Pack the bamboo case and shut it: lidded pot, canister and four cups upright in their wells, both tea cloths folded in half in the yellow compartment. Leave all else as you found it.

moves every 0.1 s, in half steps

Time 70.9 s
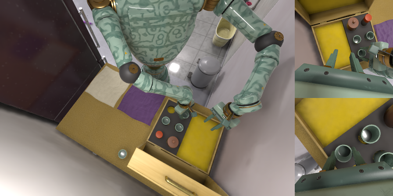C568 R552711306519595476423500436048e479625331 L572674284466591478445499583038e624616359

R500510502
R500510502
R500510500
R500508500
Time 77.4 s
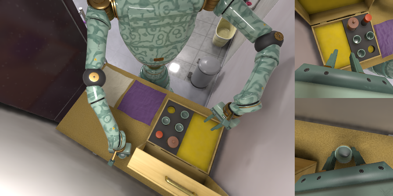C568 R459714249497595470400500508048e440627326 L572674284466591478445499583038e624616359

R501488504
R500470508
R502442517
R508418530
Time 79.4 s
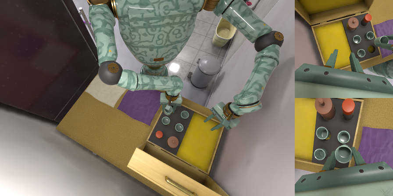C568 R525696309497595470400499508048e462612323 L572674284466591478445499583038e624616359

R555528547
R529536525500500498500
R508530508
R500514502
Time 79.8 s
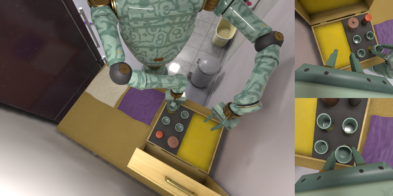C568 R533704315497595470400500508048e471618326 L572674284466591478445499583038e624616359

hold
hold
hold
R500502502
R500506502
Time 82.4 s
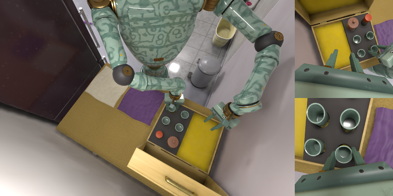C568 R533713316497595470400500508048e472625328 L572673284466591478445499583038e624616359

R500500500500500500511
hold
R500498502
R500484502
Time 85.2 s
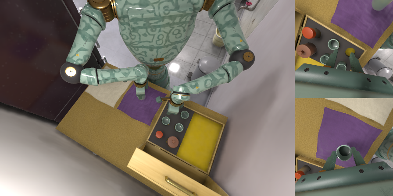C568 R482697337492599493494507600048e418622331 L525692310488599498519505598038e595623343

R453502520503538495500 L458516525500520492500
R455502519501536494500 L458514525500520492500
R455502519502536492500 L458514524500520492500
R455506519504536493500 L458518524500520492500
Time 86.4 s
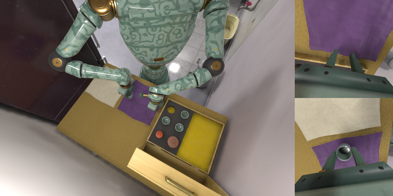C568 R463711345500600498548502588048e396630351 L508714321500600500548500588038e572635344

hold
hold
hold
hold
L498498498
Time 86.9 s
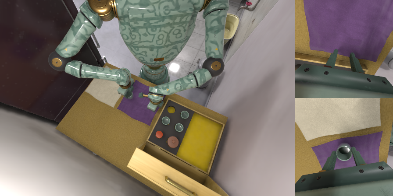C568 R463711344501600498548501588048e396630351 L508714321500600500548500588038e572636344

hold
hold
R496508507503500503516 L498482500
R499500506 L498460500
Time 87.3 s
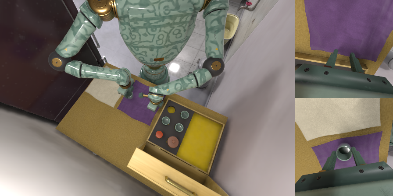C568 R463711345501600498548501588048e396630351 L508713320500600500548500588038e572635343

L500434500
R504496499 L507416495
R507502497 L529418482
R510510494 L552434466
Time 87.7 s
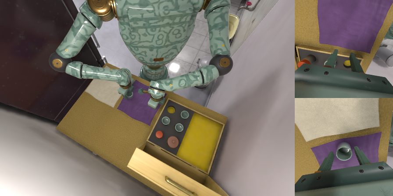C568 R464712345500600499548501588064e397630350 L510696319500600499548501588038e577625339

R510514494 L570460454
R510512494500500500476 L579480448
L584488445502498498500
L584490443
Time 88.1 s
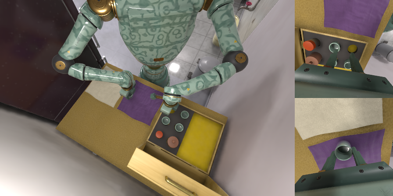C568 R465714344500600500548500588048e399632349 L526690307500600500548500588038e589621340

L584492445
R500498502 L584492445
R500482502 L586490443
R504462499500498500500 L584490443
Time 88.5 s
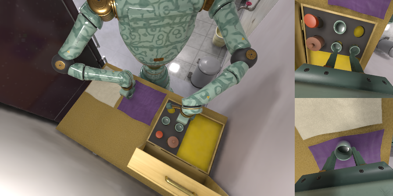C568 R465713344500600499548500588048e399631349 L545688295500600501547499588038e597619342

R518442494500494500500 L581490446
R538434488502488500500 L574492451
R562454477502478500500 L558494461
R585480468500472500500 L538496476
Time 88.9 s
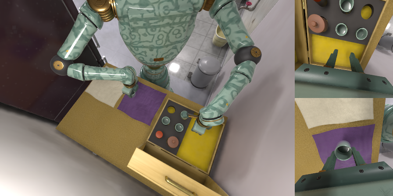C568 R473701341500600500539500592048e404627342 L560686285499600501547500588038e600619343

R594496463500470500500 L519498488
R596498466500468500500
R596498466500468500500
R596498466500468498500
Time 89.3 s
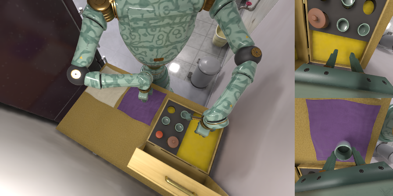C568 R494701332499600500516500599048e425628331 L563686283500600500547500588038e600618343

R596498466500468498500
R596500466498468498500
R596500464498470498500
R594498465500470500500
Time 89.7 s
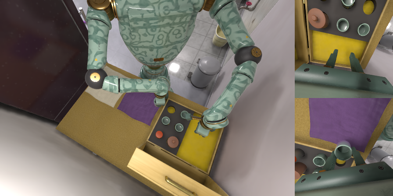C568 R515701324499600500493500600048e445627326 L563686283500600500547500588038e600618343

R589498466500470500500
R583500469498472498500
R558512480498480498500
R529520488498490498500
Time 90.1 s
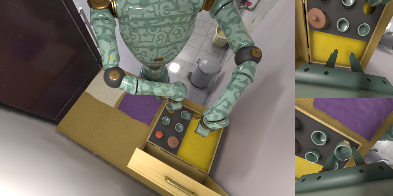C568 R532702318499600500473500596048e464626327 L563686283500600500547500588038e600618343

R509516496
R500504500500498500500
hold
hold
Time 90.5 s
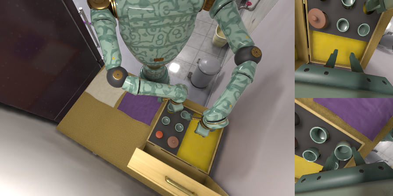C568 R533704317500600500471500596048e465627327 L563686283500600500547500588038e600618343

R500500500
hold
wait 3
R500502502
R500506502
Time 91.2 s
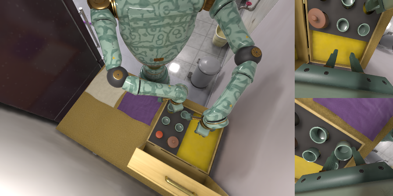C568 R533704317500600500471500596048e465627327 L563686283500600500547500588038e600618343

R502508502
R502510500
R502510500
R502510500
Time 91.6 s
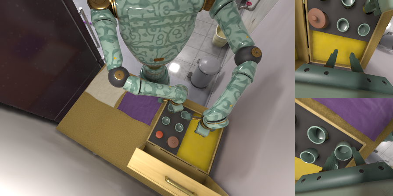C568 R533707317500600500471500596048e466629328 L563686283500600500547500588038e600618343

R502510502
R502510502
R502510500
R502510500
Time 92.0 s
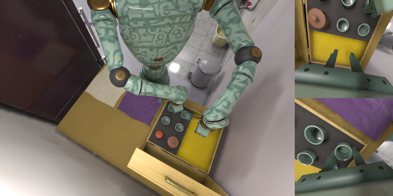C568 R534709317500600500471500596048e467630329 L563686283500600500547500588038e600618343

R500510502
R500510502
R500510502
R500510502
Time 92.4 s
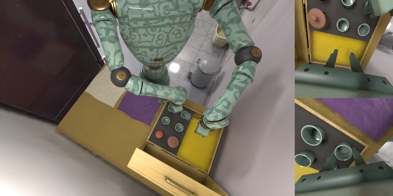C568 R534712317500600500471500596048e468631330 L563686283500600500547500588038e600618343

R500510500
R500510500
R500498500
hold
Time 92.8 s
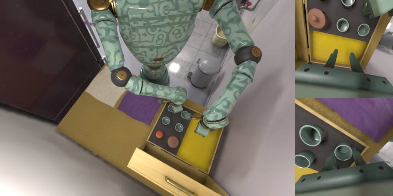C568 R534713317500600499471500596048e468632330 L562686283500600500547500588038e600618343

hold
hold
hold
hold
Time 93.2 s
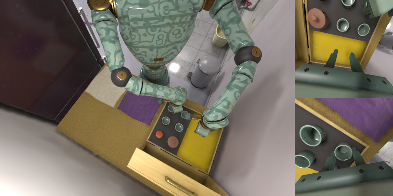C568 R534713317500600500471500596048e468632330 L563686283500600500547500588038e600618343

R500500500500500500511
hold
hold
hold
R500498502
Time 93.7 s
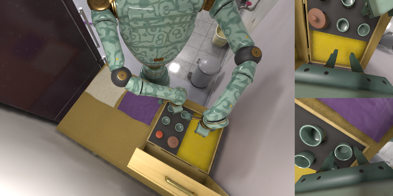C568 R534713317500600500471500596059e468632330 L563686283500600500547500588038e600618343

R500482502
R498462500
R493436503500502500500 L495500505
R484418507500506500500 L488502510
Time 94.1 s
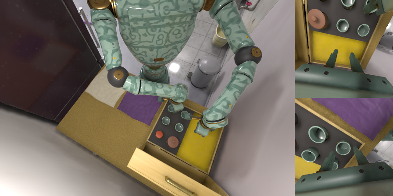C568 R533703317500600500472500596059e466627328 L562686284500600500547500588038e600618343

R455430517500514500500 L466506525
R424458530500524500500 L442512542
R404486538500530500500 L427516553
R399500541502532500500 L422516557
